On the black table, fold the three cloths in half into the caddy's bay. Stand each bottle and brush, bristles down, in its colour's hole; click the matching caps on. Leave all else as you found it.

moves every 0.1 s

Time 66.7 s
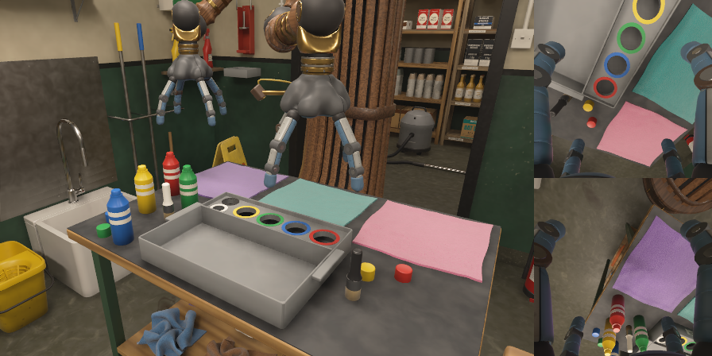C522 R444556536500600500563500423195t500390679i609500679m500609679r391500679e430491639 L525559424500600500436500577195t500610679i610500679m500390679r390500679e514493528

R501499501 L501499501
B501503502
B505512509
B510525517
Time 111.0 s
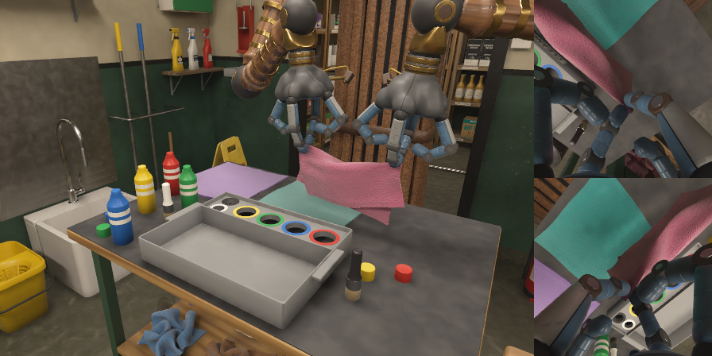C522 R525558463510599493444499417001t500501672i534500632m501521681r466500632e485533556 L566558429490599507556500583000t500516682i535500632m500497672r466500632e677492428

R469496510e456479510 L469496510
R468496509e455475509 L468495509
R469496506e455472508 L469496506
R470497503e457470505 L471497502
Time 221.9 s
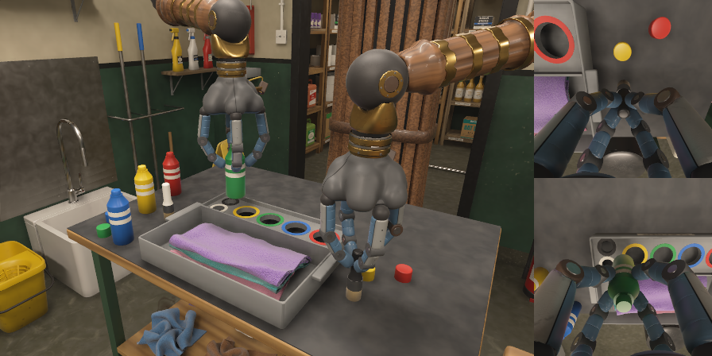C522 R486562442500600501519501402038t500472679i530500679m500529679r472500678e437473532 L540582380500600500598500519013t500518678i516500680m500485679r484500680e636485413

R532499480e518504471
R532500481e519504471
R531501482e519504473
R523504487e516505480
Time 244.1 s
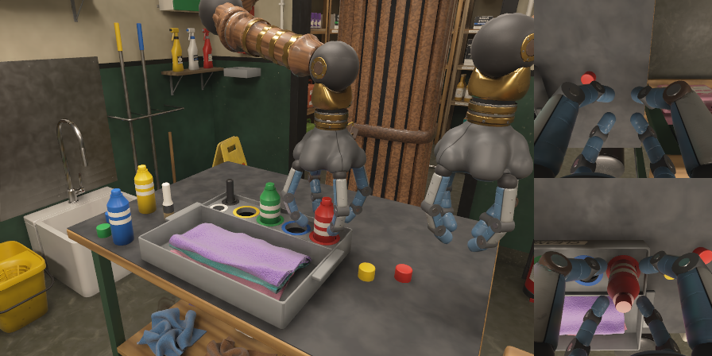C522 R531580412500600500519500402068t500456679i544500679m500544678r457500678e475485497 L582571382500600500598500519039t500529679i529500679m500471679r470500679e677478421

R500492502
R500485502
R500477501
R499471501
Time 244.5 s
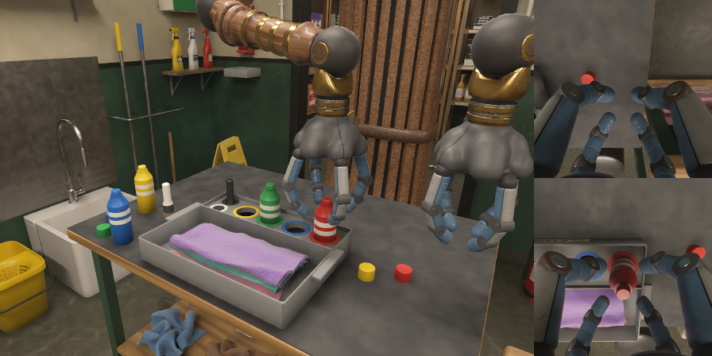C522 R531573412500600500519500402068t500456679i544500679m500544678r457500678e473483497 L582571382500600500598500519039t500529679i529500679m500471679r470500679e677478421

R497469502e493484495
R492472503
R478479504 L499499502
R463488505 L498500502
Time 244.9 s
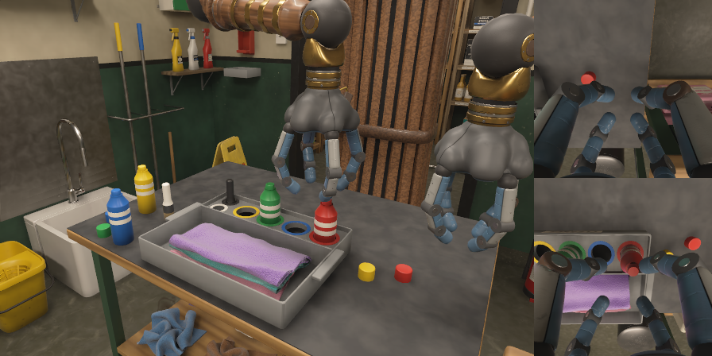C522 R524563413500600500519500402068t500456679i544500679m500544678r457500678e467477498 L582572382500600500598500519039t500529679i529500679m500471679r470500679e677478421

R455494506500500500500 L497501503
R454496507e480495515 L497501503
R455497507e481494514 L497501503
R455498507e483495515 L497501504e495499497
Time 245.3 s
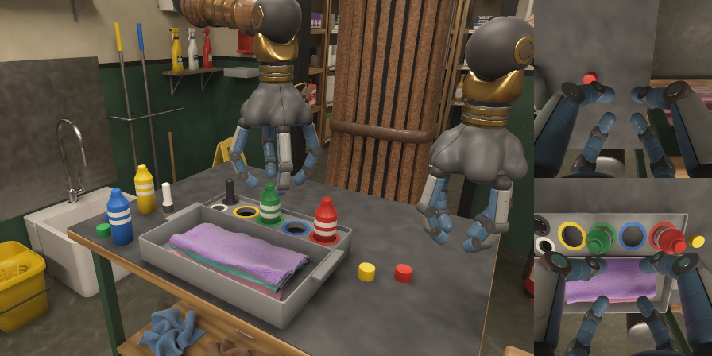C522 R504562415500600500519500402068t500456679i544500679m500544678r457500678e457475506 L581573383500600500598500519039t500529679i529500679m500471679r470500679e676479421

R456499508e484497515 L496503505
R455498507e486497514 L495504505
R454499507e487498514 L493505506
R454500507e488497513 L492505506
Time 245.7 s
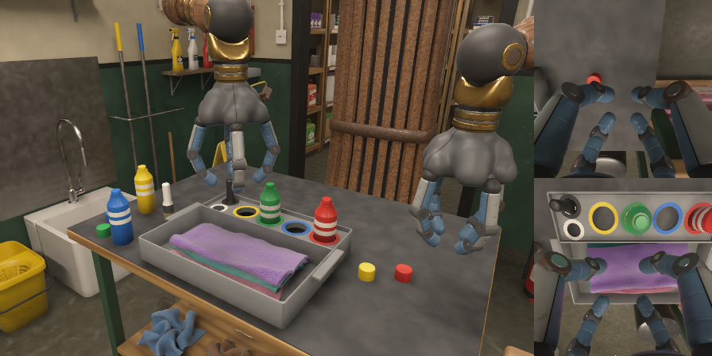C522 R484561417501600500519500402068t500456679i544500679m500544678r457500678e449474514 L579575384500600500598500519039t500529679i529500679m500471679r470500679e674480420

R454501508e489497512 L491506508
R455500508e490497511 L491507508
R455500508e491497510 L491507508
R455500507 L490507508
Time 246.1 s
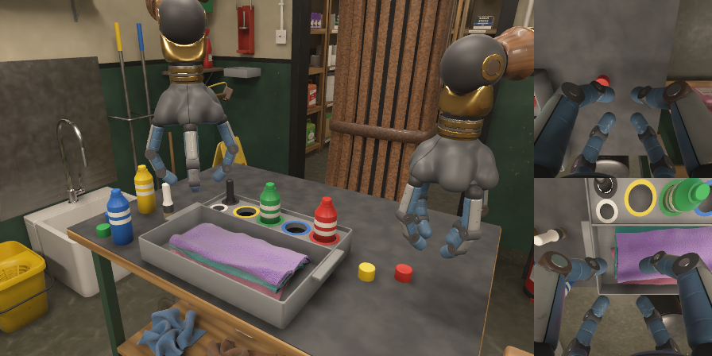C522 R464562420500600500519500402068t500456679i544500679m500544678r457500678e443472521 L575578387500600500598500519039t500529679i529500679m500471679r470500679e671482420

R455500507 L490507508
R455501508 L491507508
R455501508e496497504 L491507508
R455501508e496494502 L490507509
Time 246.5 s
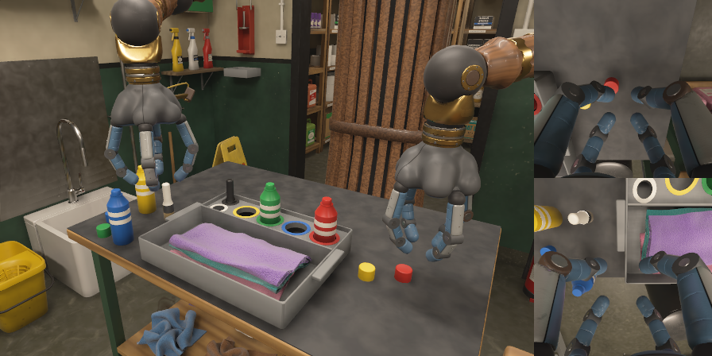C522 R444563423501600500519500402068t500456679i544500679m500544678r457500678e440471525 L570582390500600500598500519039t500529679i529500679m500471679r470500679e668485420

R455500507 L491507508
R456500507 L492507507
R460502507 L492508507
R467504506 L493510507
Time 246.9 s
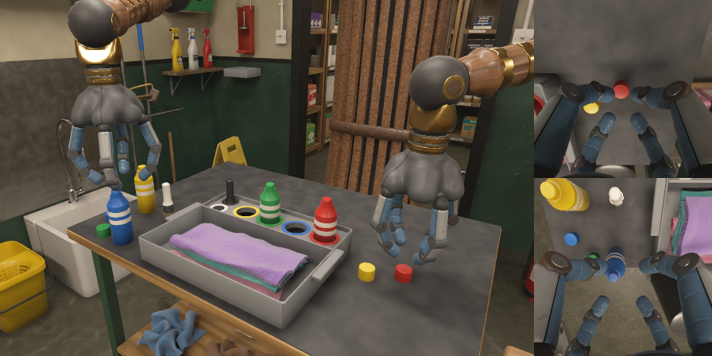C522 R426564425501600500519500402068t500456679i544500679m500544678r457500678e438470527 L566586393500600500598500519039t500529679i529500679m500471679r470500679e664488420

R481506504 L495511505
R494506502 L498509502
R500504501 L501505501
hold
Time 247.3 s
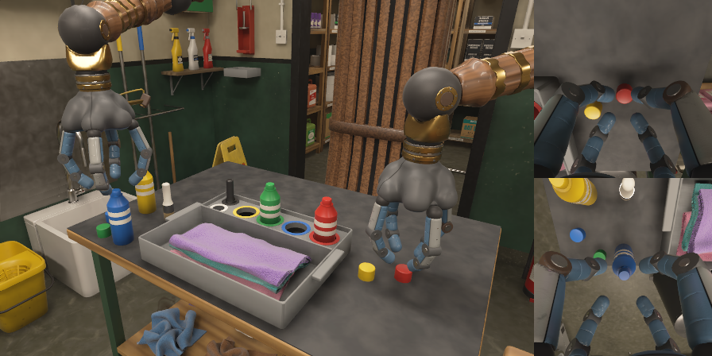C522 R422566425501600500519500402068t500456679i544500679m500544678r457500678e439471526 L566589393500600500598500519039t500529679i529500679m500471679r470500679e662490421

hold
L500499501
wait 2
R501499501
R502499501 L501500500
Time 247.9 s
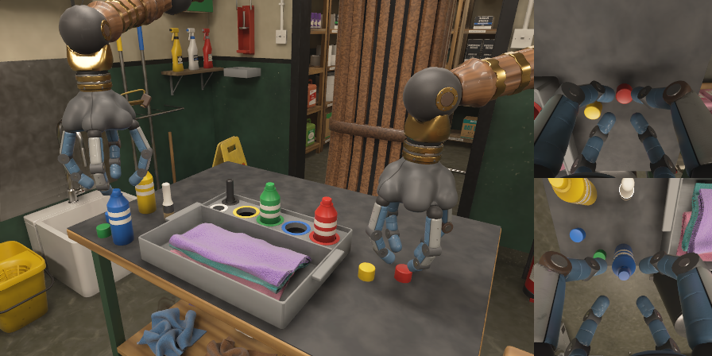C522 R422566425500600500519500402068t500456679i544500679m500544678r457500678e439471527 L566589393500600500598500519039t500529679i529500679m500471679r470500679e663490421

hold
L500499501
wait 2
R501503502 L501502501
R501507503 L501504501
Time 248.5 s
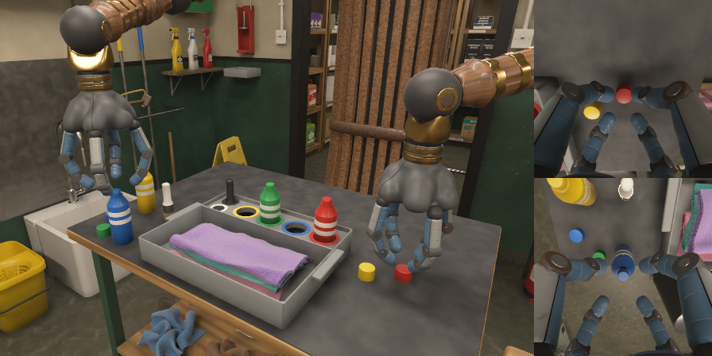C522 R423567425500600500519500402068t500456679i544500679m500544678r457500678e439472526 L566590393500600500598500519039t500529679i529500679m500471679r470500679e662490421

R502512504e505503494 L501507502
R502515503 L500509502
R501516502 L500509502
R500517502 L500509501
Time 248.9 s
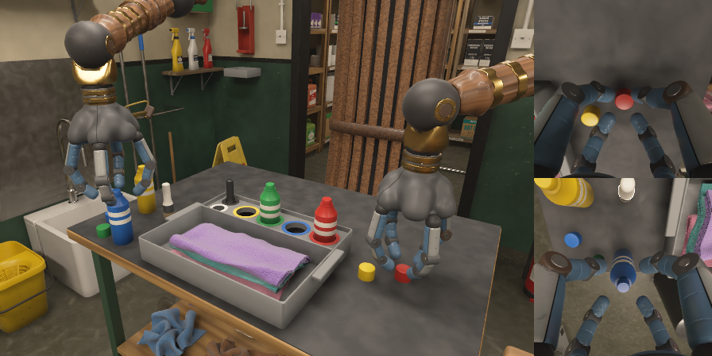C522 R423574426500600500519500402068t500456679i544500679m500544678r457500678e441474526 L566594394500600500598500519039t500529679i529500679m500471679r470500679e662492422

R500516501 L500509501
R501516501 L500509501e494502499
R501513502 L501507501
R500508502 L501504501
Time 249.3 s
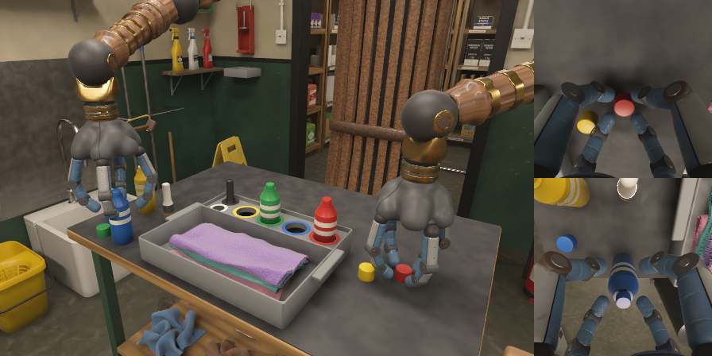C522 R423581426501600500519500402068t500456679i544500679m500544678r457500678e443478524 L566598393500600500598500519039t500529679i529500679m500471679r470500679e661493422

R500503501
L500500501
R501499502
hold
